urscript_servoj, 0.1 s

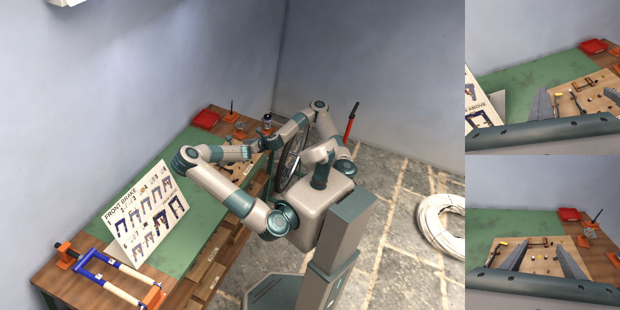R joints 99 39 -99 136 -144 86 96, 631 -124 162, 82 10 -56, 12 -99 0, 73. L joints 119 25 -111 131 -123 85 117, 615 96 198, 76 7 -64, 10 -99 1, 0. Torso joints 646. Base. Camera -521 1113 1568, 52 -54 -66, -68 -73 6
servoj([1.7247, 0.6840, -1.7238, 2.3776, -2.5071, 1.4947, 1.6670]) # right
rq_move(110) # right
servoj([2.0831, 0.4353, -1.9446, 2.2891, -2.1447, 1.4888, 2.0353]) # left
rq_move(255) # left
set_torso([0.646])
set_base([0.000, 0.000, 0.0000])

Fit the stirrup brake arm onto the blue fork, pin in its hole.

servoj([1.7245, 0.6842, -1.7231, 2.3765, -2.5058, 1.4937, 1.6662]) # right
rq_move(118) # right
rq_move(252) # left
set_base([0.000, 0.000, -0.0003])
